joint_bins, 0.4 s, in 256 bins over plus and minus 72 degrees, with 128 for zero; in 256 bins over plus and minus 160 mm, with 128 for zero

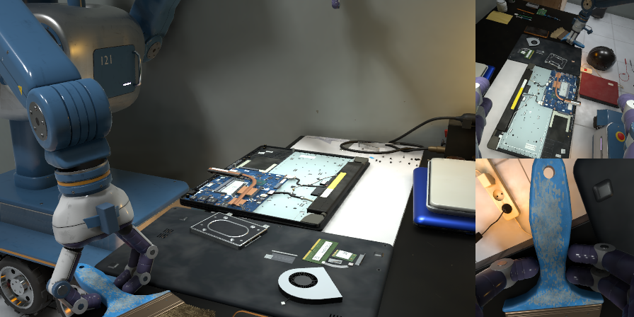R joints 130 43 64 -25 -54 -92, 576 -553 2, 12 3 -99, 36 93 7, 25, tips 0 -23 130, 12 20 131, -12 18 131. L joints 150 2 66 54 -82 5, 614 52 365, 9 -82 -57, -98 -18 11, 126, tips 0 75 145, 12 -74 147, -12 -74 147. Torso joints 188. Camera 936 -958 349, -40 86 -31, 91 42 -1

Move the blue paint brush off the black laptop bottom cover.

128 128 128 128 128 128 81 128 124 128 128 132 127 128 133 127 128 128 128 128 128 128 255 128 128 128 128 128 128 128 128 128 128
